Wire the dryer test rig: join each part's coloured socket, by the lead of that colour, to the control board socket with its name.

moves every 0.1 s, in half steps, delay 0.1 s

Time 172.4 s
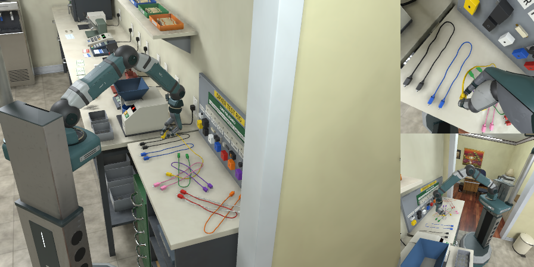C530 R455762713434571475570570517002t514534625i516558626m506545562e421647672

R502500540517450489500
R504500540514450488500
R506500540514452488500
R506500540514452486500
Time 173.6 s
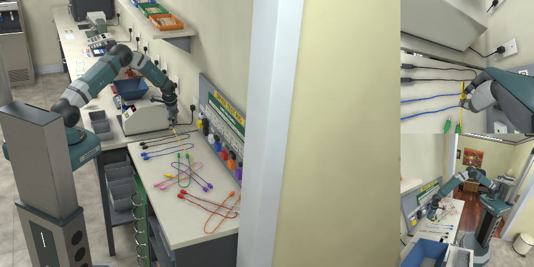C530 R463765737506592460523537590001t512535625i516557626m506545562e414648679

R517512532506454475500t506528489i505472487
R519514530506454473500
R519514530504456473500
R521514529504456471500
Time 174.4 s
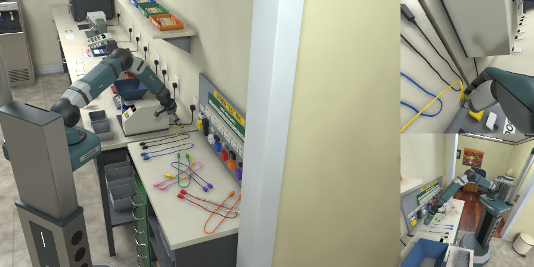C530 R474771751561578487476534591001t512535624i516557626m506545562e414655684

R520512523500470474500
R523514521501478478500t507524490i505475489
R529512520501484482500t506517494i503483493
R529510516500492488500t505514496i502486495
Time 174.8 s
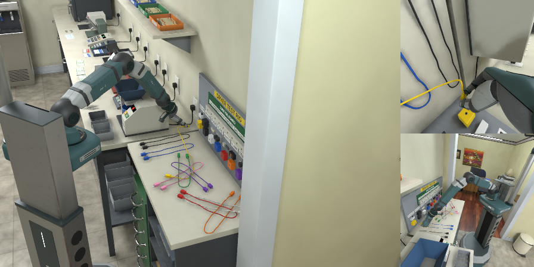C530 R480773756575567499466539586002t513535625i516557626m506545562e415661685

R522506511
R513502506
hold
R502500500
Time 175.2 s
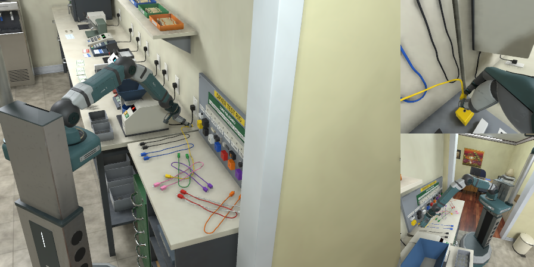C530 R483774757576565500466539585002t514534625i516557626m506545562e416664685

hold
hold
hold
hold
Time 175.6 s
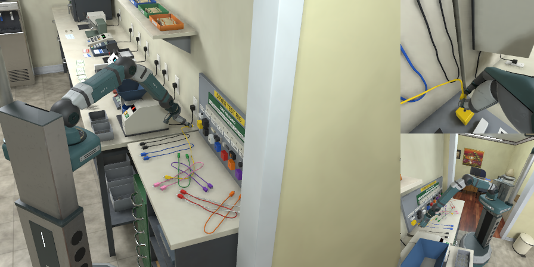C530 R483774757576565500466539586002t514534625i516557626m506545562e417664685

hold
R505500503
R511500504
R517500506498500500500
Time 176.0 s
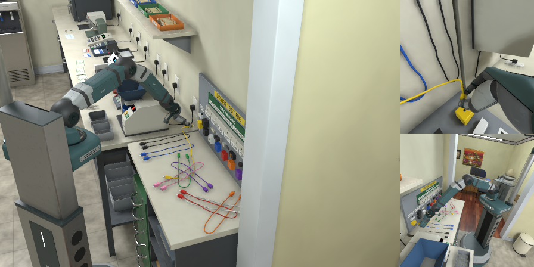C530 R484774758576565500466539586002t514534625i516557626m506545562e417665685

R521500507
R517500508498500498500
R513500504
R510500502
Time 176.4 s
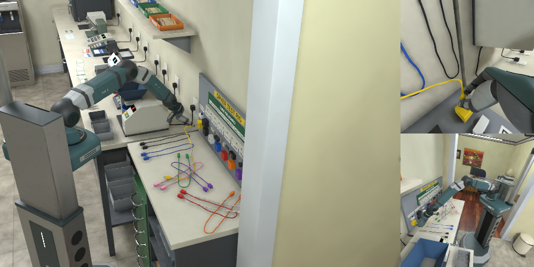C530 R488774759576565499466541585002t514534625i516557626m506545562e418668685

R509500503
R511500504498498500500
R513500504496498499500
R513500504496498499500t501518494i503484494
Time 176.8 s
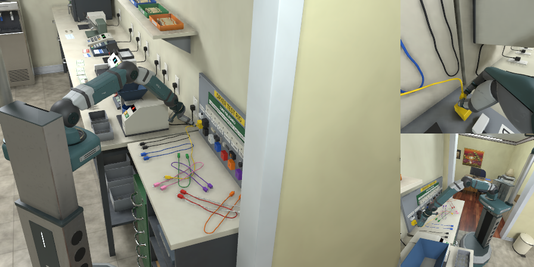C530 R489774760576564499466542584002t515534625i516557626m506545562e419670685

R513500504496498499500t501520493i504481493
Rt500523491i504478491
Rt501525490i503476489
R505502503500500500500t501527489i502473488
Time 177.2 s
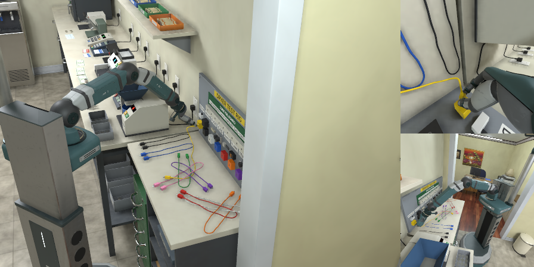C530 R490774760577564499465544583001t515535625i517558626m506545562e419671685

Ri504472487
hold
Rt503530487i506470485
R507498503498498500500t503531486i506468484
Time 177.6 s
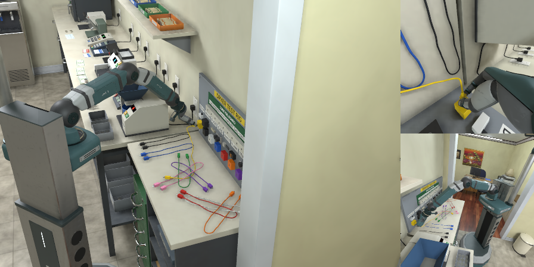C530 R490774760576564499465544583001t515535625i516557626m506545562e419671685

R511498504t503532485
R515498506496498499500i506468483
R517498506494496499500
R519498505494496499500
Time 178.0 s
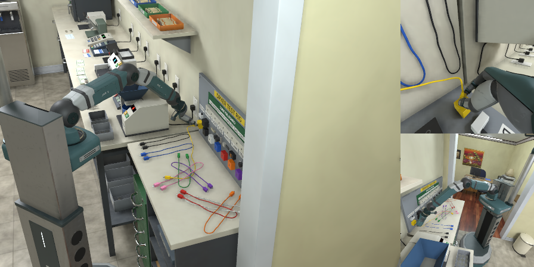C530 R491774760576565498463547580001t516536624i517558626m506545562e419672686

R521498507496496499500
R521498507t503531486i506467483
R521498505
hold
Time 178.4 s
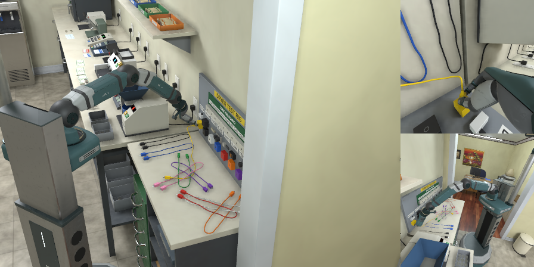C530 R492773760576565498461549578000t518537624i516558626m506545562e420673686

R519500505
hold
hold
R510500502506504499500
R502502500512508498500
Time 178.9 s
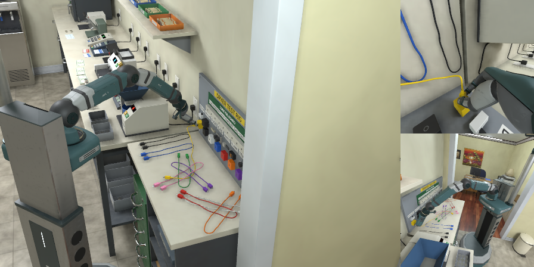C530 R492773760576565498462548579000t518537624i516559626m506545562e420673686

R498502500512508498500
R496502501508504499500
R498502500504502499500
R498500500
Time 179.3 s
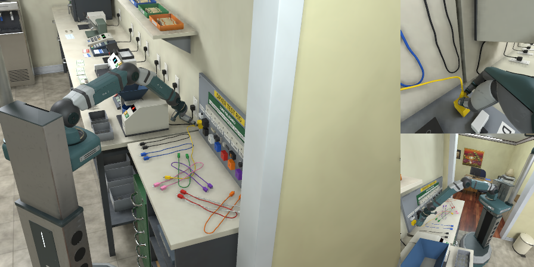C530 R492774760577564499465543583000t516536624i516558626m506545562e419671685

Rt503524490i505473488
Rt502517494i504480492
R498500500t502515495i503483494
Rt501517494i502481493
R498502498t501514495i501484494
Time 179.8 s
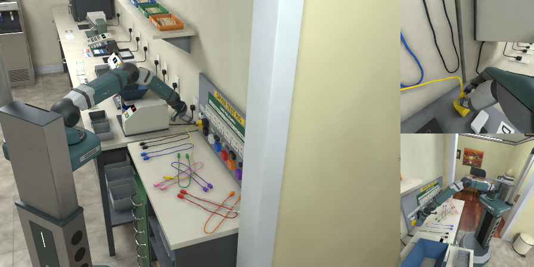C530 R492773760577564499465543583001t517535625i518558627m506545562e419671685

Rt501505499i502495499
Rt500499500i501501500
Rt500497500i501503500
Rt500496500i500505500
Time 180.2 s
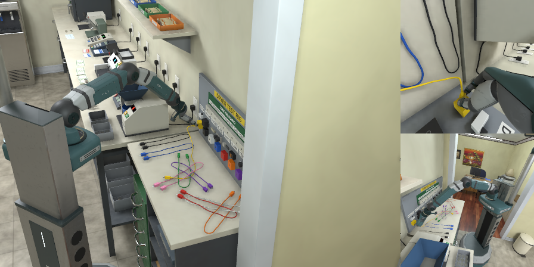C530 R491774760577564499465543583004t516534625i517560627m506545562e419671685

Rt500492500i499509499m500499505
Ri498506499m500498507
Rt499497500i498502499m500498508
Rt499501499m500500506
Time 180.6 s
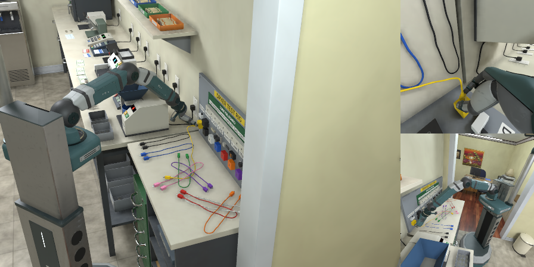C530 R491774760577564499465543583014t516526625i516567626m506543568e419671685

Rm500501505
R498498500m500500502
R486488498m500500502
R469478497500498500500i500499500
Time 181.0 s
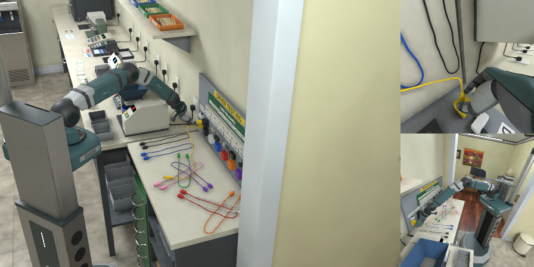C530 R491773760577564499465543583012t515528624i515567626m507543573e419669685

R444470490502498502500
R423470483507500503500
R405478476513504506500
R396490469516508510500
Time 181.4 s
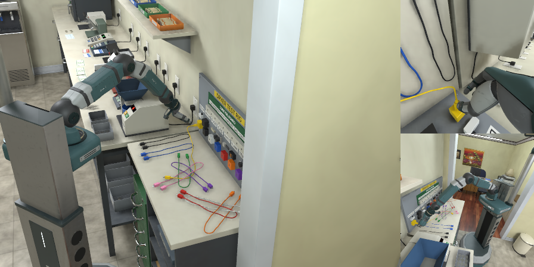C530 R480768759576565501464541584012t515528624i515566626m507543574e414659685

R394498467518510511500
R394500467518510511500
R392502468518508511500
R394504467518508513500
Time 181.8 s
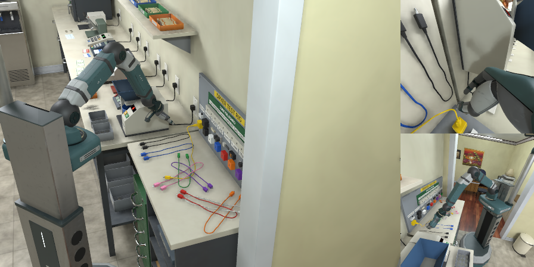C530 R457767752571570505467527591012t515528624i515566626m507543574e406646684

R396512467518506513500
R398522469518506515500
R405536472517504516500
R415546474514504514500
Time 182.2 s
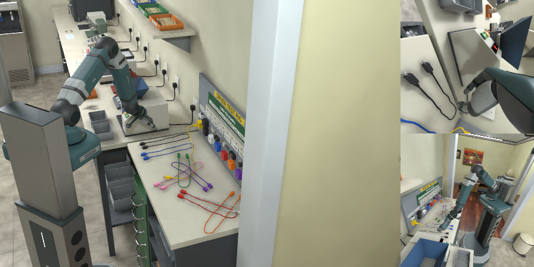C530 R432770744564576513470508595012t515528624i515566626m507543574e397643687

R441552483512502510500
R468552491
R488542498502500502500
R496530501
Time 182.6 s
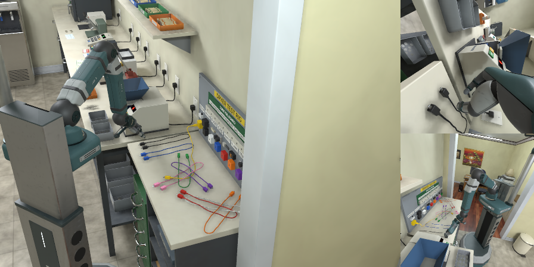C530 R421780741559579517471500596012t515528624i515566626m507543574e396649691

R498516500
R498508500
hold
hold
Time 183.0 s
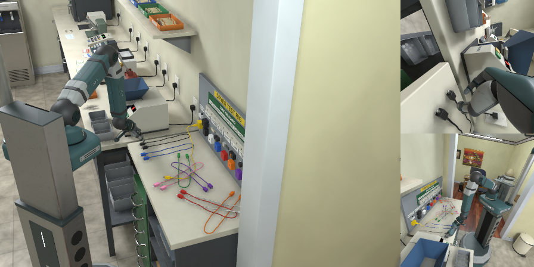C530 R421785741559579518471500596012t515528624i515566626m507543574e396654693

hold
R497512496501498496500
R497526494503494491500
R497530496
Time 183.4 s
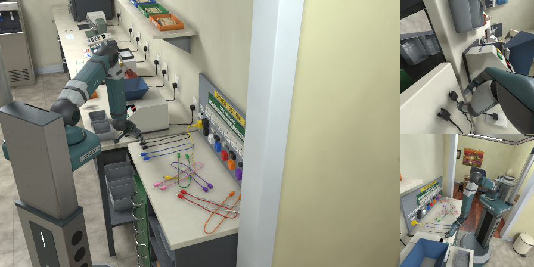C530 R420787741561577520469500595012t515528624i515566626m507543574e396657694

R498528498501496496500
R498522498
R500516500
R500510500
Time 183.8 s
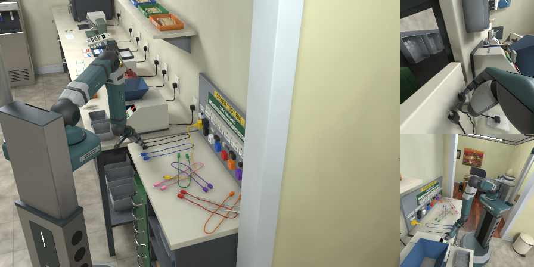C530 R420792741562575521468500595011t515528624i515565626m507543574e397662696

hold
hold
Rt501503501i501494500
hold
Rt501504501i501494500
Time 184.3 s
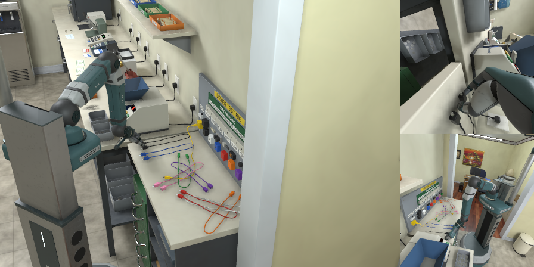C530 R420792741562575522468499595010t514529624i515565626m507543574e397662696

Rt501506500i501492500
Rt501507499i501491499
Rt501507499i502490499
Rt501506499i502489498
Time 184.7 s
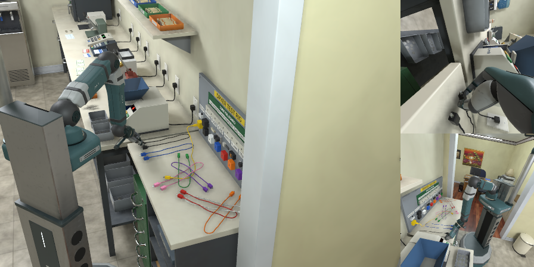C530 R420792741562575522468499595003t515534625i515562627m507543574e397662696

Rt500502499i501491497
Rm500500498
R504504497495504507500
R504502497494510513500m500500497
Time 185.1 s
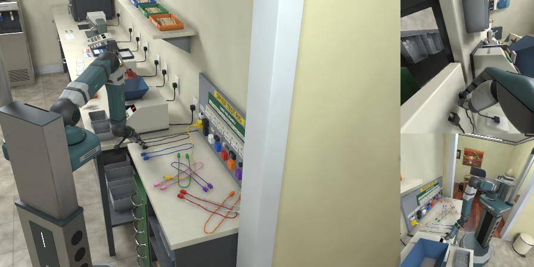C530 R420792741562575522468499595003t515534624i515560627m507543574e397662696

R506502499493516521500
R506500501492520526500
R506502501492524529500
R506502501493528531500
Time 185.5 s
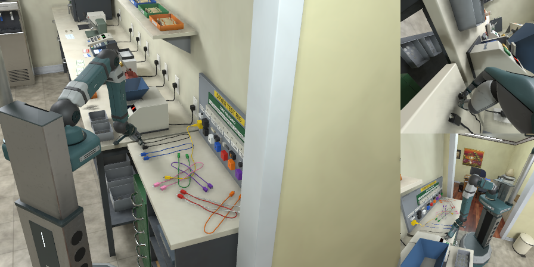C530 R420791741551585511480499598003t515533624i516559626m507543571e397657694

R506502499495530531500
R508502499497532531500
R508504499499534531500t501504499i501495499
R508504499500534528500
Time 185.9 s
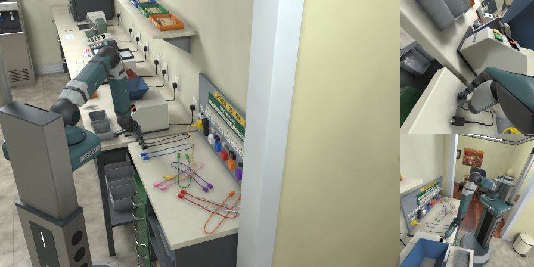C530 R421791741535594501499499600003t515533624i516559626m507543571e398655693

R508504497502534528500
R508504497504536526500
R508504497506536525500
R508504497508536525500
